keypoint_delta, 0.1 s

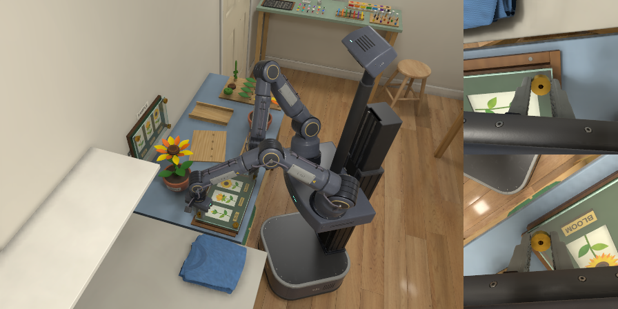R 134 1283 1088, 0 100 0, -71 0 -71, 24. L -113 1281 866, 0 100 0, -88 0 48, 24. Base. Camera 1335, 2 72 69, 100 -2 0

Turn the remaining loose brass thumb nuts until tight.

R500501500488499476512499526 L498500499528500496473500504 B500500500
